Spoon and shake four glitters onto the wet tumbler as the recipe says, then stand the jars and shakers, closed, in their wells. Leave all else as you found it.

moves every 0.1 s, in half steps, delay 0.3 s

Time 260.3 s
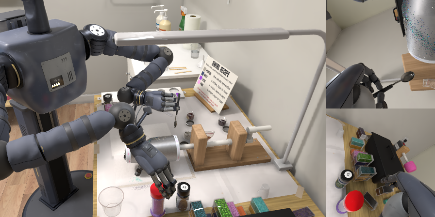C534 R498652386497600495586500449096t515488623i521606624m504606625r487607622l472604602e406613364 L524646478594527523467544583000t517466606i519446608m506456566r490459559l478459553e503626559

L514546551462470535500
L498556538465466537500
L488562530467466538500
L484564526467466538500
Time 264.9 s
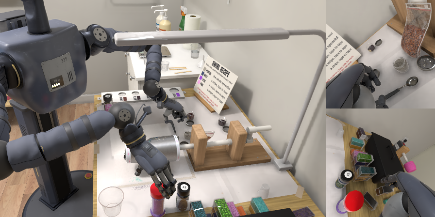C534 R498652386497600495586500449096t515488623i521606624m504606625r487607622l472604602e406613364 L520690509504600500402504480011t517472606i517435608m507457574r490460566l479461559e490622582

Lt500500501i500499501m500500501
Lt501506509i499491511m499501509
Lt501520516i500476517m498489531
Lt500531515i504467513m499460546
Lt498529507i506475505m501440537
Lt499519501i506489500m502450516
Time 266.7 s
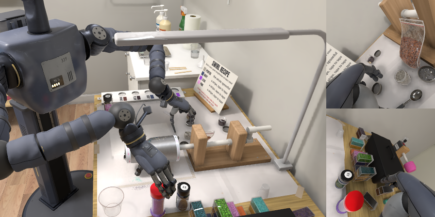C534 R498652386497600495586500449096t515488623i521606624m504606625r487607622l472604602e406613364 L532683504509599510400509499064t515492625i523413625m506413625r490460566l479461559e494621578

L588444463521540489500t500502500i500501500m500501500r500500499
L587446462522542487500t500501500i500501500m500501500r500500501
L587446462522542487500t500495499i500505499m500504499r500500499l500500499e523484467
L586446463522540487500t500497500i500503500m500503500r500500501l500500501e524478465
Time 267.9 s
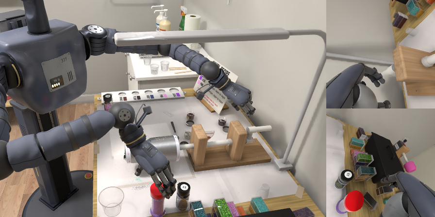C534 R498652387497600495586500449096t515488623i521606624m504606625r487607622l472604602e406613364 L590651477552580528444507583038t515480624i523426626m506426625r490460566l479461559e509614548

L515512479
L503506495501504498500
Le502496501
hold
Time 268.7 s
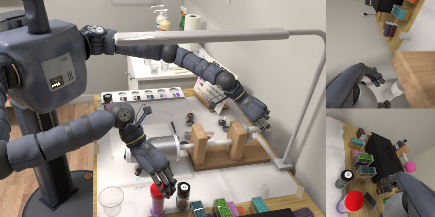C534 R498652387497600495586500449096t515488623i521606624m504606625r487607622l472604602e406613364 L600656465562574525462501593038t515480624i523427625m506426625r490460567l479461560e511614537

L524532510500498500500
L521528508
L513518506t500496500i500503500m500504500
L507508504t500495500i500504500m500505500
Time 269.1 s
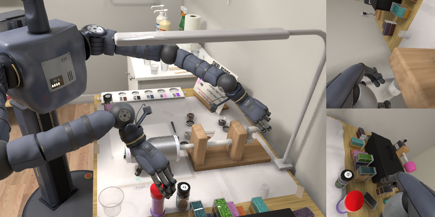C534 R498652387497600495586500449096t515488623i521606624m504606625r487607622l472604602e406613364 L603660466562574525462501593038t515480624i523427625m506426625r490460567l479461560e511616534

Lt500495500m500505500
Lt500496500i500504500m500505500
Lt500496500i500504500m500505500
Lt500496500m500505500
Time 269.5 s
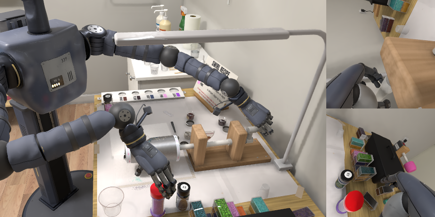C534 R498652386497600495586500449096t515488623i521606624m504606625r487607622l472604602e406613364 L606664467562574525462501592030t515476624i523430625m506430625r490460567l479461560e511617532

Lt500496500i500504500m500505500
Lt500496500m500500499
Lt500501500i500504501m500499500
Li500504501
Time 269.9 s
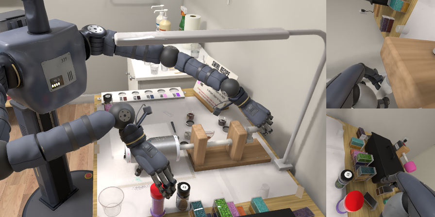C534 R498652386497600495586500449096t515488623i521606624m504606625r487607622l472604602e406613364 L606664467562574525462501592021t515472625i523435625m506436626r490460567l479461560e511617532

Li500505500
Li500507500
Lt500498499i500502499m500502499
Lt500493499i499503499m500503499r500500499l500500499
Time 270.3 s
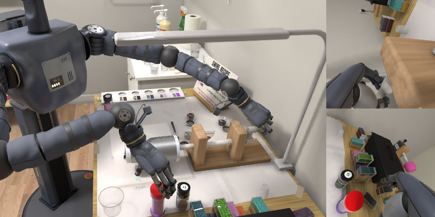C534 R498652386497600495586500449096t515488623i521606624m504606625r487607622l472604602e406613364 L606664467562574525462501592020t515472625i524440626m506435626r490460567l479461560e511617532

Lm500503499r500500497l500500497
L500500504494500499500t500494499i499504499
L499500509485500498500t500493498i500504498m500503499r500500497l501500497
L497500517473500495500t501492498i500505498m500504499r500500497
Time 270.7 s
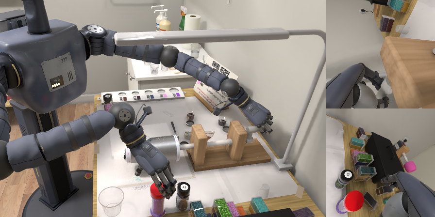C534 R498652386497600495586500449096t515488623i521606624m504606625r487607622l472604602e406613364 L606664467562574525462501592017t515471625i523441626m507436625r490460565l479461559e511617532

L495502523463500491500r500500497l501499498
L495504527458500493500i499505498m499505498r500500497l501499498
L495506527456500492500t501491498i498506498r500500497l500499498
L494510525454500491500t501490497m499505498l500500498
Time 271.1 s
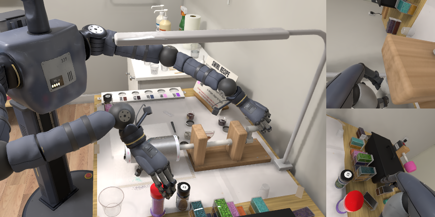C534 R498652386497600495586500449096t515488623i521606624m504606625r487607622l472604602e406613364 L605664470565575508462524589016t515470624i524442625m507436625r490460561l479460555e509621542

L495510523454500491500t501489497m500505498r500499497l500500498
L495512523454500491500l500499498
L495514523454500491500
L496518521454500491500
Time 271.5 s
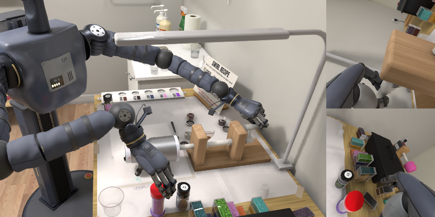C534 R498652386497600495586500449096t515488623i521606624m504606625r487607622l472604602e406613364 L604666475570569482465555576016t515470624i523442625m506437625r490460558l479460552e503631552

L495518520454498491500r499499499l500499499
L496520518457498490500
L498520515461500490500
L498514511471500494500r500498499
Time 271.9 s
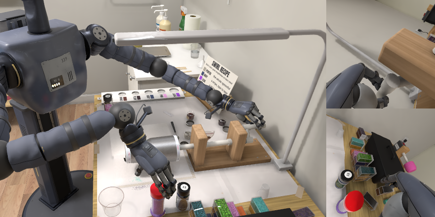C534 R498652386497600495586500449096t515488623i521606624m504606625r487607622l472604602e406613364 L604669478574556463469578555016t515470624i523442625m506437625r490459557l478459551e497643552

L499508506480498497500t500492498i500504499m500504499r500499500
L498504503489498498500t500497500i500502500m500501500
L499500502t500501500i500499500m500499500r500501500
Lt500502500i499498500m500498500r500501500
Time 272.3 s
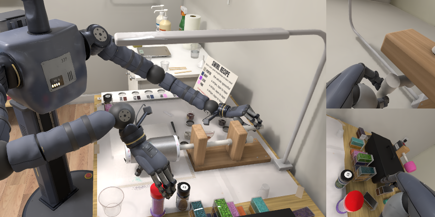C534 R498652386497600495586500449096t515488623i521606624m504606625r487607622l472604602e406613364 L603672480576542451473590535016t516470624i524442626m506437625r490457556l478458551e495648547

Lt500503500i499497500m500497500
Lt500504500i500496500m500496500
Lt500506500i500489500m500494500r500501504l501502502
Lt500504500m500496500l501502505
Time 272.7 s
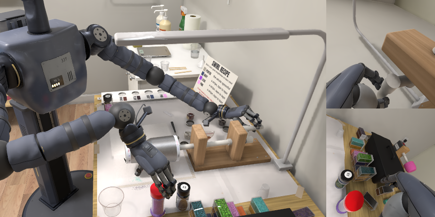C534 R498652386497600495586500449096t515488623i521606624m504606625r487607622l472604602e406613364 L603672480577541451473590534021t515473625i523439626m507434625r490458556l478458551e495649546

Lr500501507l500501504
Ll499499504
Lr500500504l500501504
L492496505r500500502
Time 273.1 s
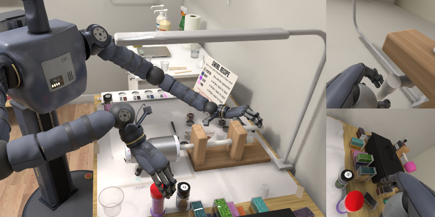C534 R498652387497600495586500449096t515488623i521606624m504606625r487607622l472604602e406613364 L603672480577541451473590534034t515478625i523429626m507429625r490460561l479460555e495649547

L485492509r500500502l501501502
L475486518
L468482522
L471484517l500500501
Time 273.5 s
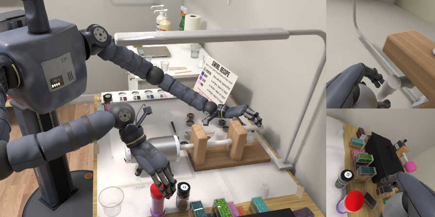C534 R498652386497600495586500449096t515488623i521606624m504606625r487607622l472604602e406613364 L602671481577541451473590534034t515478625i523428626m507429625r490460565l478461559e493649549

L481488512
L490494505
hold
L500500500
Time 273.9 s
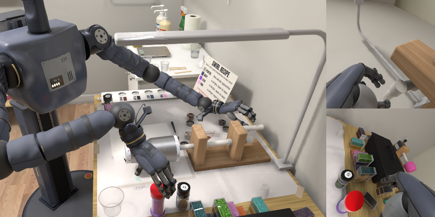C534 R498652387497600495586500449096t515488623i521606624m504606625r487607622l472604602e406613364 L596668485577541451473590534034t515478625i523428626m507429625r490460566l479461560e489651558

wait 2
Lt500503501i500495501m499504498
Lt500514502i498484502m499517487
Lt500525500i496474500m499525469
Lt500528497i493474496m500521461
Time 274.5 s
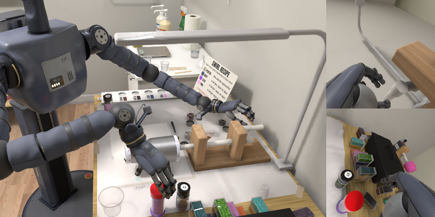C534 R498652386497600495586500449096t515488623i521606624m504606625r487607622l472604602e406613364 L596668485577541451473590534034t515478625i523428626m506429625r490460566l478461560e488651558

Lt500520497i494483496m501509470
Lm501502482
hold
Lm500500496
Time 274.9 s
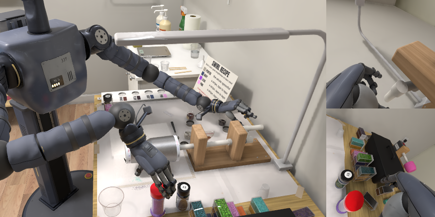C534 R498652386497600495586500449096t515488623i521606624m504606625r487607622l472604602e406613364 L596668485577541451473590534067t515509624i517397624m506457583r490460566l478461560e488651558

hold
R499500502501500498500 L495496497502502501500t500489501i500512502
R499498502502500497500 L485488491504504505500t500484501i500517500
R496496502507502493500 L470478484506506509500t500486498i500515496
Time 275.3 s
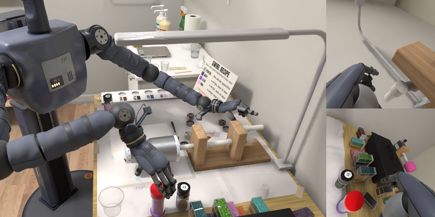C534 R498652386497600495586500449096t515488623i521606624m504606625r487607622l472604602e406613364 L596668485577541451473590534071t515512623i515394624m506457575r490460566l478461560e488651558

R492492505510504487500 L448464473512510512500t500490492i500508494
R489490507512504484500 L433452464516514517500t500495493i500504493
R489492510514504481500 L426446457518518520500t500498495
R490492508516506482500 L422444455520518521500t499500499
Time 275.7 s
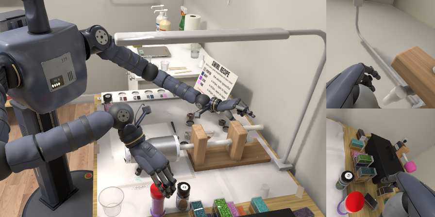C534 R498652387501600498586498448096t515488623i521606624m504606625r487607622l472604602e403614363 L591664482573547450470587538045t515495623i515413622m506457575r490460566l478461560e486651564

R493492507516506482500 L422446455520518521500t499500499
R492492509514506481500 L424446456518518520500t498499499
R489492510514504481500 L424444456518518520500t500499499
R492492509516504482500 L423448453520518521500
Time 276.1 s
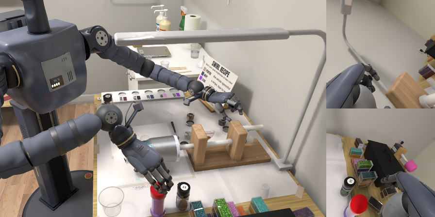C534 R497649389515598509583492445096t515488623i521606624m504606625r487607622l472604602e397618361 L574653473558564450464576554040t515492617i516416616m506457575r490460566l478461560e484649569

R493494507515504483500 L427456451521518520500t501500500
R494496506511504486500 L433470445520518517500
R494496506508502491500 L442492434521520515500
R496498502506502494500 L452516426522520511500
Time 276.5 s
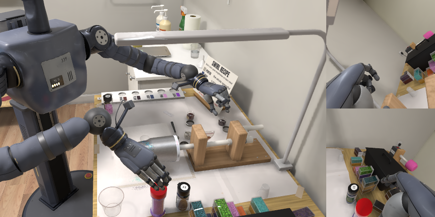C534 R495648392530594519579487440096t515488623i521606624m504606625r487607622l472604602e390622360 L556642463541579454461561569039t514491616i515415616m506457575r490460566l478461560e491642567

L460534419523520509500
L463542414524522507500
L463544412522522506500
L463546412522522506500
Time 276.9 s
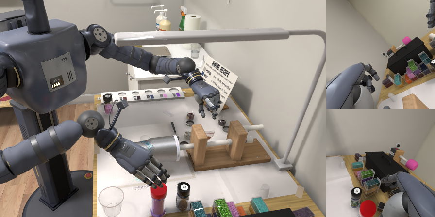C534 R495647393536590523577485438096t515488623i521606624m504606625r487607622l472604602e387623359 L544643448527589463467545583040t515491616i515415616m506457575r490460566l478461560e498641553

L463546412523522505500
L464546413523522505500
L462546413524520507500
L463544414522520506500
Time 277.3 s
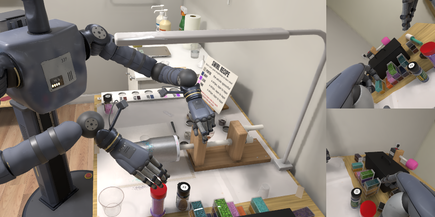C534 R495647393536590523577485438096t515488623i521606624m504606625r487607622l472604602e387623359 L535653429517596476480527594040t515491616i515415616m506457575r490460566l478461560e502641532

L464542417520520505500
L469538427518518504500
L477526449514512504500
L486516470508506502500
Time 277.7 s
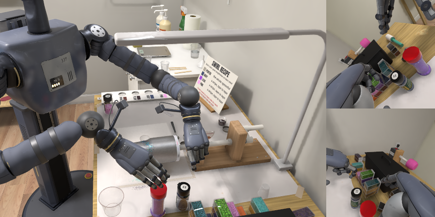C534 R495647393536590523577485438096t515488623i521606624m504606625r487607622l472604602e387623359 L526665408508599493497507600040t515491616i515415616m506457575r490460566l478461560e501638509

hold
L500500500
L502498501498500499500
hold
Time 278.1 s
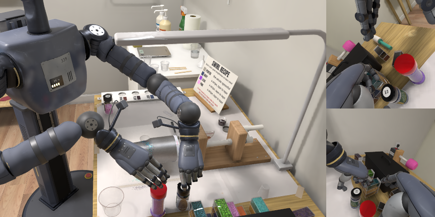C534 R495647393536590523577485438096t515488623i521606624m504606625r487607622l472604602e387623359 L522669401506600500503500600040t515491616i515415616m506457575r490460566l478461560e498635499

hold
L501506498
L502512497
L502522497
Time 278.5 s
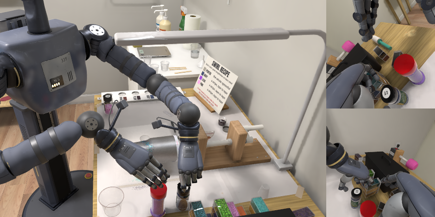C534 R495647393536590523577485438096t515488623i521606624m504606625r487607622l472604602e387623359 L522669401507600500503500600040t515491616i515415616m506457575r490460566l478461560e498635499

L502532497
L501536498
L500536500
L500528500
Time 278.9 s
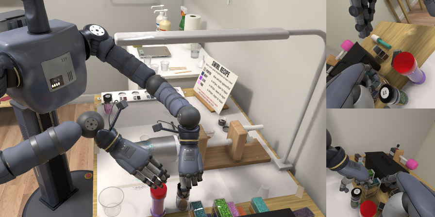C534 R495647393536590523577485438096t515488623i521606624m504606625r487607622l472604602e387623359 L523674400507600500503500600040t515491616i515415616m506457575r490460566l478461560e497637498

L500518500
L500508500
hold
hold
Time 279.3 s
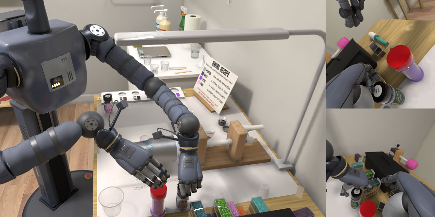C534 R495647393536590523577485438096t515488623i521606624m504606625r487607622l472604602e387623359 L523680400507600499503500600040t515491616i515415616m506457575r490460566l478461560e496639498

Lt501492490i500509491
Lt502488490i501512491
Lt501490493i501510494
Lt501494498i501508499
Lt500498499i501504499
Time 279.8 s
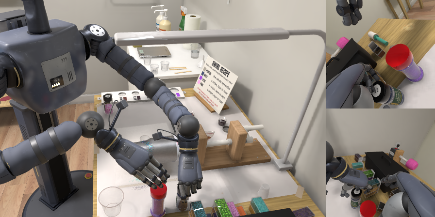C534 R495647393536590523577485438096t515488623i521606624m504606625r487607622l472604602e387623359 L523680400507600499503500600028t516483608i516424609m506457575r490460566l478461560e496639498

Lt501490497i502511495m500500497r500500498l500500498
Lt501481494i503518491r500500497l501500497
Lt502478492i504519490m500500497r500500497
L500496500t502477492i504520491m500500497r500500497l501499497
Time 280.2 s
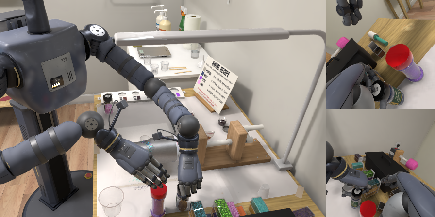C534 R495647393536590523577485438096t515488623i521606624m504606625r487607622l472604602e387623359 L523680400507600499503500600023t516481607i517428608m506457574r490460566l478461559e496639498

L500488500t502476491i504521490m500500497r500500497
L500478500m500500497r500500497l500500498
L499470502i502522490m500500497r500500497l500500498
L499468502
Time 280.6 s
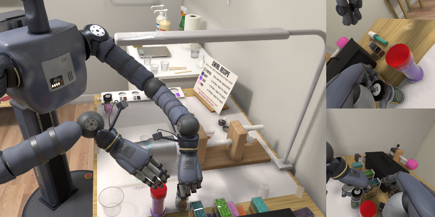C534 R495647393536590523577485438096t515488623i521606624m504606625r487607622l472604602e387623359 L523680400507600500503500600022t516480607i518428608m506457570r490460562l479460556e496639498

L500474500m500500497r500499497l500499498
L498486499
L498494499m500499497l500499498
Lr500499499
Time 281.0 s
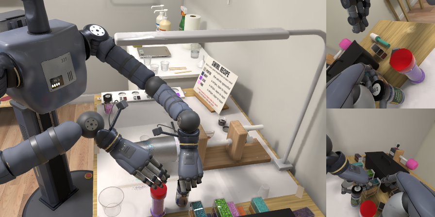C534 R495647393536590523577485438096t515488623i521606624m504606625r487607622l472604602e387623359 L523673400507600499503500600022t516480608i517428608m506456566r490460558l479460553e497637498

hold
hold
R497496505503500495500t500508501i500492501m500492500r500492500l500494503 L496486510495504501500t503475489i504523488r499499499l500499500
R495492509507498488500t500512501i500488501m500488500r500488500l500491505 L493470524487510502500
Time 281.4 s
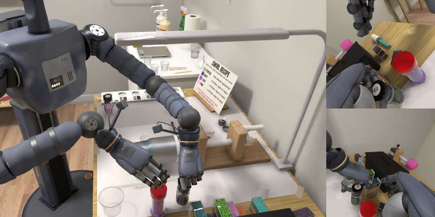C534 R495647393536590523577485438096t515488623i521606624m504606625r487607622l472604602e387623359 L523673400507600499503500600023t516480608i517428608m506455563r490459557l478459551e497636498

R492488514514496478500t500512501i500487500m500488500r500488500e463512496 L488446542475516503500r499499499
R491486518520496470500t500511500i500490500m500488500r500489500l501494503e454518498 L484428556465520504500i505524488
R499482528524496468500t500511501i500495501m500497500r500494500l501494502 L483418562461524507500r500499500
R514482539528492470500t500502500i500497500m500498500r500498500l500499501 L482416564459526505500
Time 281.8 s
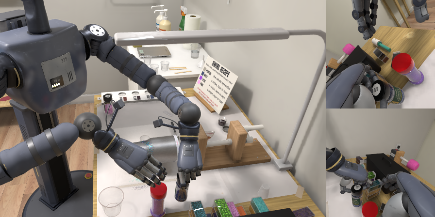C534 R494645395544585529576481438079t515499624i521593625m504595625r488595622l472596606e383625359 L521666404505599489510511599023t518480608i516428608m506455563r490458556l478458551e499639506

R535482554530488474500t500508500i500495500m500497500r500498500l500497501 L483418562459524505500
R552484565528486477500t501522497i500488499m500492499 L486422557463522508500
R557492563523488481500t500503500i500498500m500498500 L490436548468520506500
R553504558519492488500t500491500i500505500e552534530 L492456533476514504500i504523488
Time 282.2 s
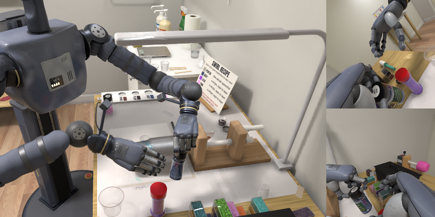C534 R499640406559563550576477439060t515511625i521585626m504588625r488588622l473589609e380632361 L516646418496590456528543586022t518479607i517428608m506455563r490457556l478458551e500644524

R545516549510496495500 L494476517489508503500t500477490e501502514
R539524540504498498500 L497490505496504502500e503496507
R535528535
R531528530t500504500i500496500m500496500r500496500l499499499
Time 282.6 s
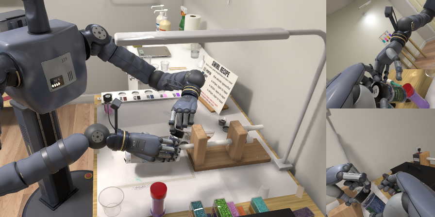C534 R510640417561553560578478441062t515509625i521586626m504587625r488588622l473587610e391640368 L515637424489583445534555576022t517479607i522428609m506455563r490457556l478458551e499646530

R527526528t500512500i500488500m500488500r500488500l499491499 Lt504478491i498522488
R523520524t500512500m500488500r500488500
R517514518t500504500i500498500m500499500r500494500 Li500522489
R510510511t501516497i500493499m500496499r500495500l500496499
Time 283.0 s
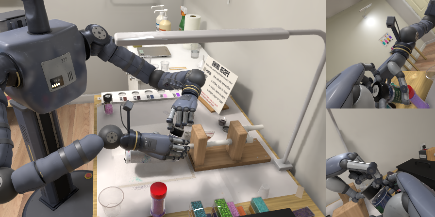C534 R517647425560552561578478441049t515515625i521579626m504579625r488579622l473580611e398645374 L515637424489582444534556576022t517479607i518428608m506455563r490457556l478458551e499646531

R504504505t500505500i500494500m500495500r500495500l500494500
Ri500495500l500496500
Rt501513497i500491498m500495499r500495500l500495500
Rt500501500i500497500m500497500
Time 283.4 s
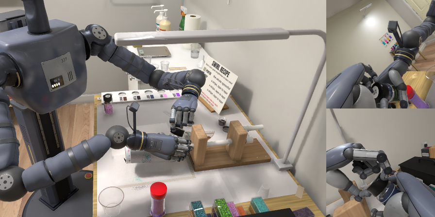C534 R519649427560552560578478441032t516525624i521571625m504573625r488572622l472574609e401647377 L515637424489582444534556576022t519479607i517428608m506455563r490457556l478458551e499646531

Rt499500500i500498500m500496500r500497500l500497500
Rt500509498i500495499m500496499
Rt500499501i500499500m500498500r500499500
Rt501507499i500496500m500498500
